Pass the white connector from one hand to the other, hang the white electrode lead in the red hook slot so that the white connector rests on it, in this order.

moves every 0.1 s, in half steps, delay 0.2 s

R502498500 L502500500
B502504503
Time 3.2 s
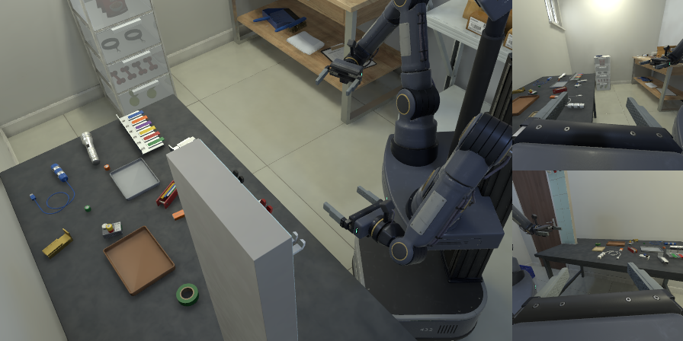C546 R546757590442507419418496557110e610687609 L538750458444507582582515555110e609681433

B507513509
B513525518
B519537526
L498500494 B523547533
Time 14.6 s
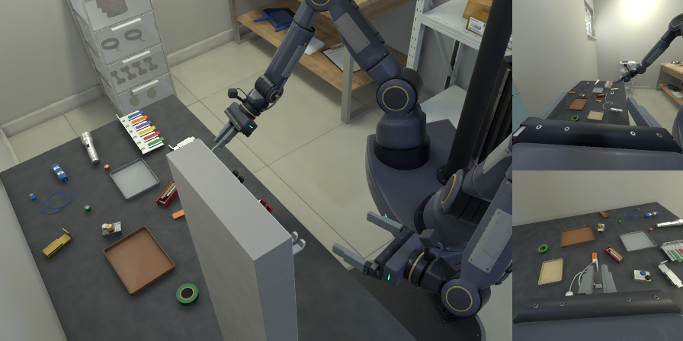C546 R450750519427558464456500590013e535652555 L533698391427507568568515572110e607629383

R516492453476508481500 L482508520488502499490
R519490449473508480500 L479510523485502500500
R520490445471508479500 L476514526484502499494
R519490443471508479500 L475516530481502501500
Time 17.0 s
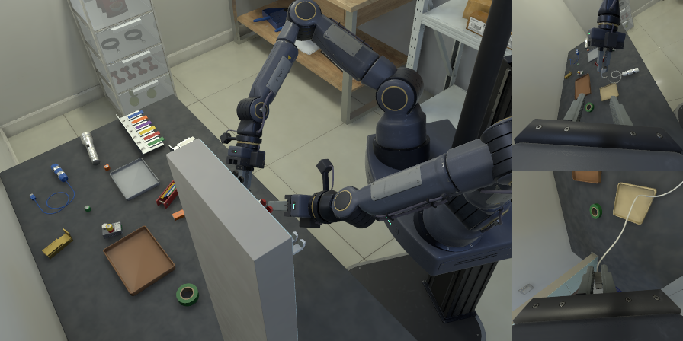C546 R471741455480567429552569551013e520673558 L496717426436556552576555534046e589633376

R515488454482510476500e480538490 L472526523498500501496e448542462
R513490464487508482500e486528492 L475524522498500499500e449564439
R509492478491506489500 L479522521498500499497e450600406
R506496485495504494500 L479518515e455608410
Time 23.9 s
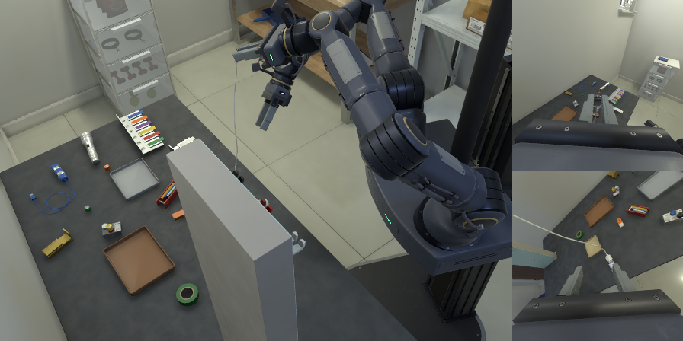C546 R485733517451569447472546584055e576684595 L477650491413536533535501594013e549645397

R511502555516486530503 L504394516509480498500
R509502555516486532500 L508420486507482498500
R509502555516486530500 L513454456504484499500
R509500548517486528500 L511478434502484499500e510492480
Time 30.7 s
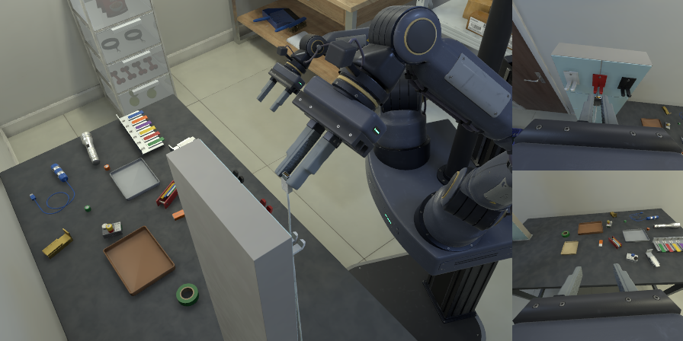C546 R489734543432554451441500581058e602713596 L501615351433556452442500581013e600633374

hold
L492496493500502500500
L481496486500504500500
L475498485500504500500
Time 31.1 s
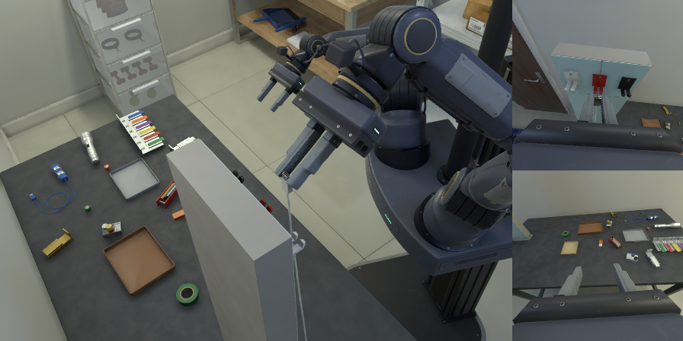C546 R489734543432554451441500581058e602713596 L501615351433556452442500581013e600633374

L479498486
L483496487
L485498487
L485498487
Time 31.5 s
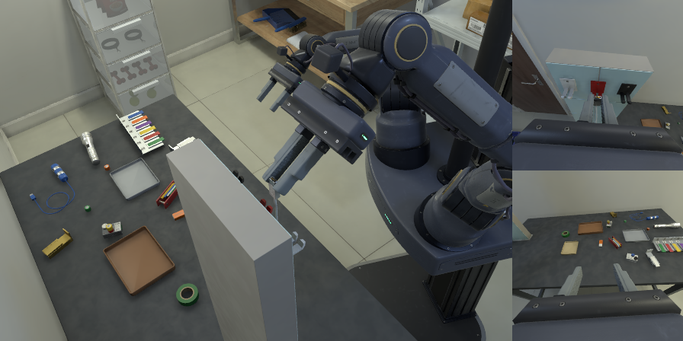C546 R489734543432554451441500581058e602713596 L496615348432556453443500582013e593635372

L485500485
L487502488
L490506491
L497510497
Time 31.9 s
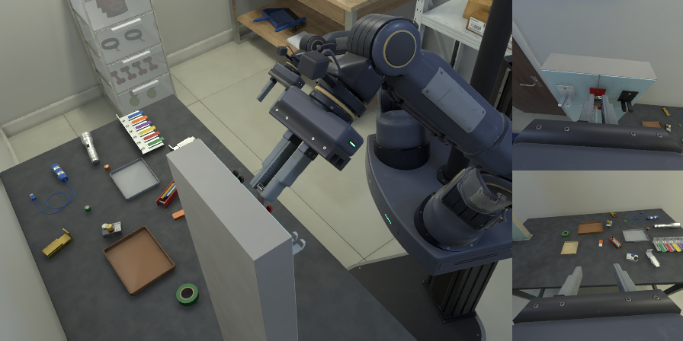C546 R489734543432554451441500581058e603713596 L493615346432556453443500582013e588637371

L502510499
L504506499
hold
L502500499500502500500
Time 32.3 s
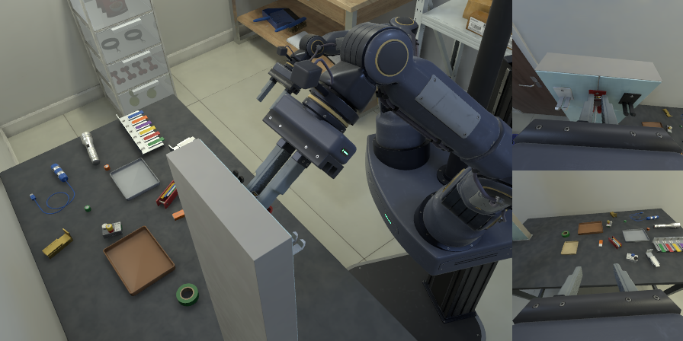C546 R489734543432554451441500581058e602713596 L491616344432556453443500582013e588637370

hold
hold
L504498501
hold
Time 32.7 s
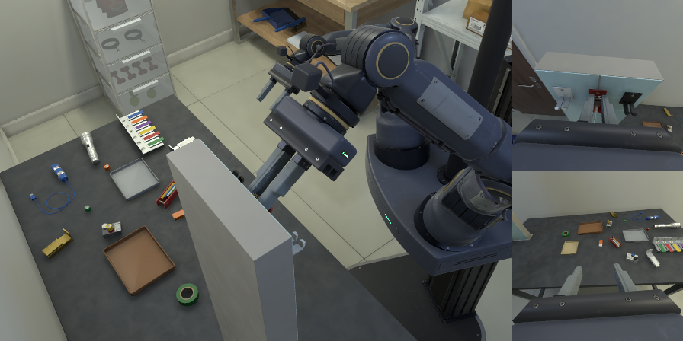C546 R489734543432554451441500581058e602713596 L491617344432556453444500583013e589637370

hold
hold
hold
hold
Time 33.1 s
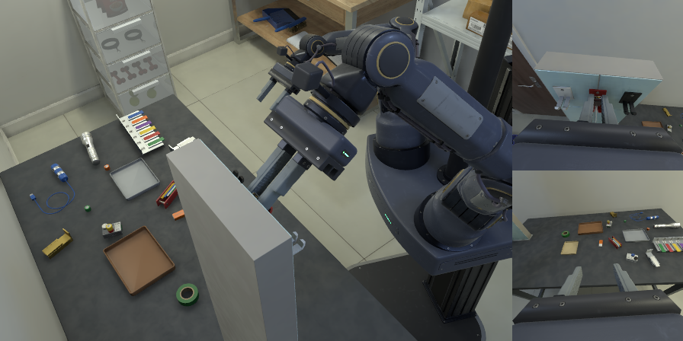C546 R489734543432554451441500581058e602713596 L491617344431556454444500583013e589637370

L502502499
L501504498
L501504498
L502498499
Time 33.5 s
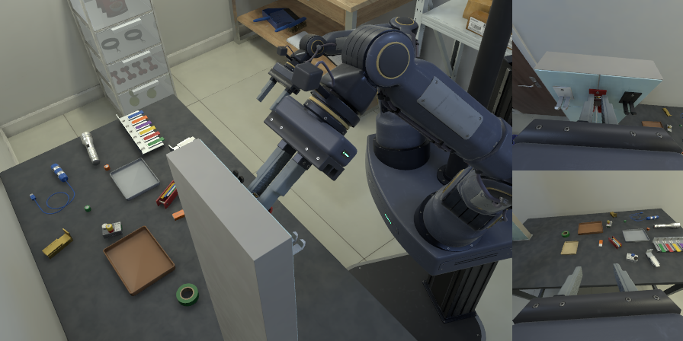C546 R489734543432554451441500581058e602713596 L491617344431556454444500583013e589637370

hold
hold
hold
hold
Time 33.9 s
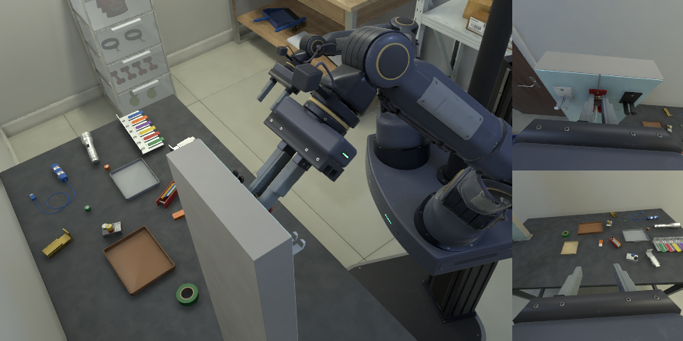C546 R489735543432554451441500581058e602713596 L491617344431556454444500583013e589637370

hold
L502500501500500500521
hold
hold
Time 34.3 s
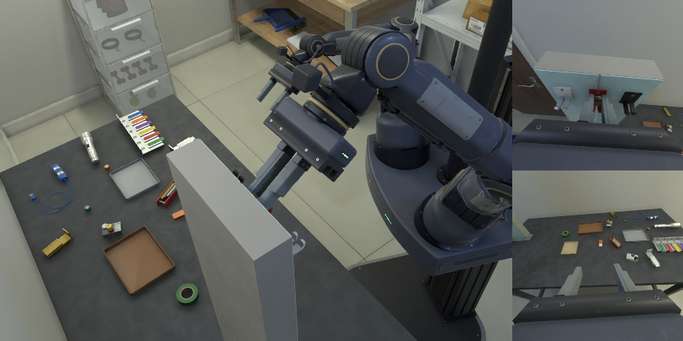C546 R489734543432554451441500581058e602713596 L491617344431556454444500583013e589637370

L502498499
hold
hold
L506496502
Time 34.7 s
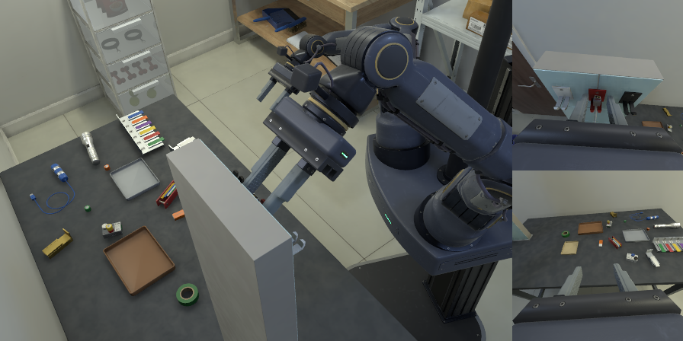C546 R489734543432554451441500581058e602713596 L491617344432556454444500583034e589637370

L518488509
L532480518499500502504
L550478529
L560482536500500500510
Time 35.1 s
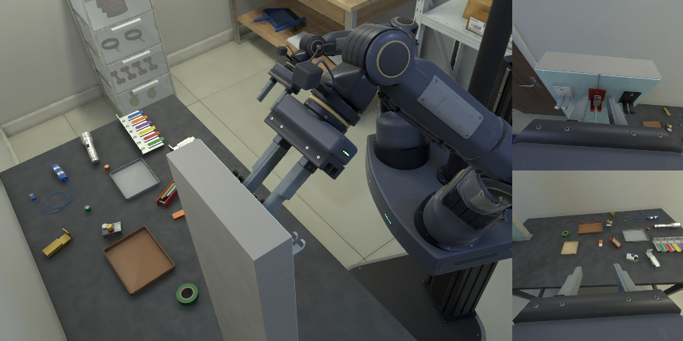C546 R489735543432554451441500581058e602713596 L492616345432556454444500583034e589637370

L560490538e572470546
L553500534e582460584
L546508534501500498504e581452632
L548508537
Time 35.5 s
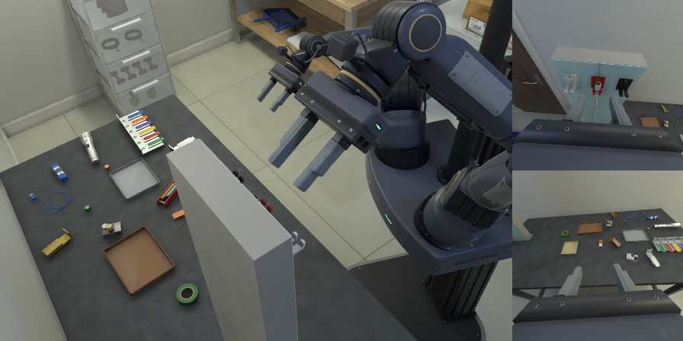C546 R489734543432554450441500581058e602713596 L502613352431556453444500583044e602632376

L553504538
L552504530e550498556
L541504518502500501500e539504517
L521504506e520504502
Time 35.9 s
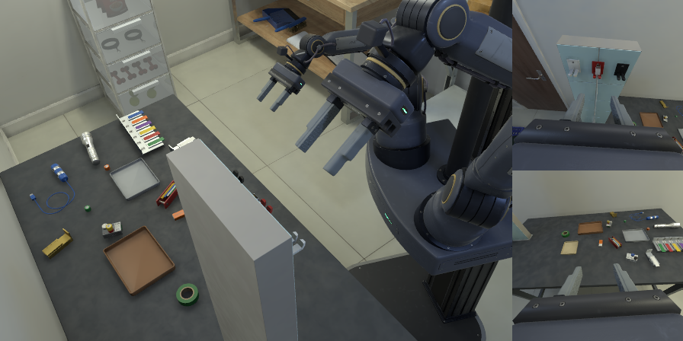C546 R489735544432554451441500581058e603713596 L512614360432556453444501583048e616625402

L508502502500500500503
hold
L501500498
hold
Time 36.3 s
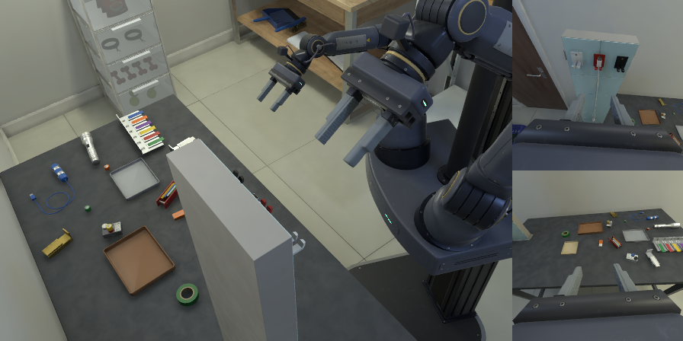C546 R489734543432554450441500581058e602713596 L518615363431556453444500583048e622625405

hold
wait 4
L501500496
L499500496
hold
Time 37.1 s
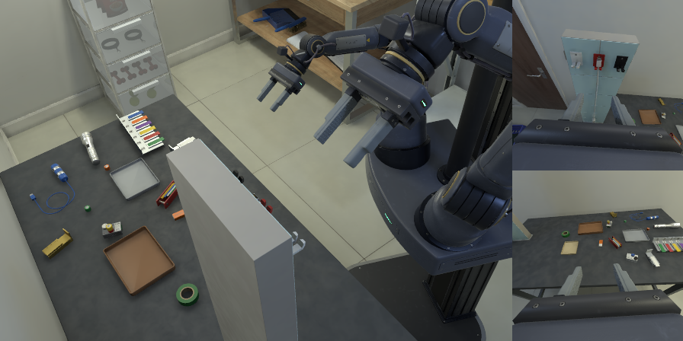C546 R489734543432554450441500581058e602713596 L518615363431556453444500583051e622625405

hold
hold
hold
hold
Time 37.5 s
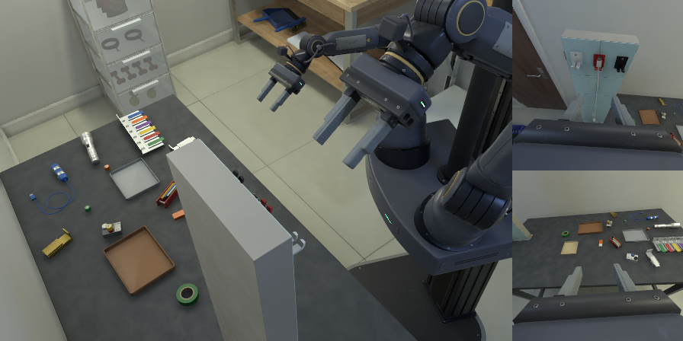C546 R489734543432554450441500581058e602713596 L517615362431556453444500583051e621625404

hold
hold
hold
hold
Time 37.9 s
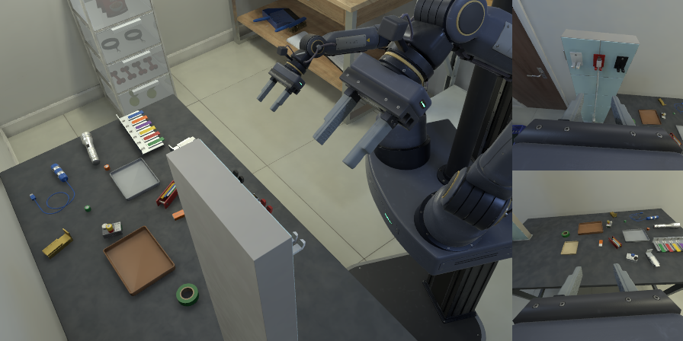C546 R489734543432554450441500581058e602713596 L517615362431556453444500583051e621625404

hold
hold
hold
hold
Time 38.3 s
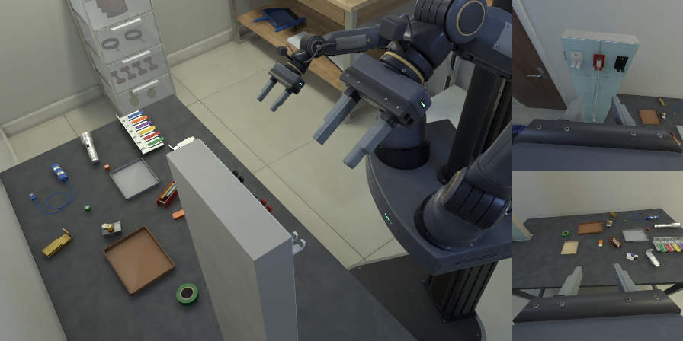C546 R489734543432554450441500581058e602713596 L517615362431556453444500583051e621625404

done
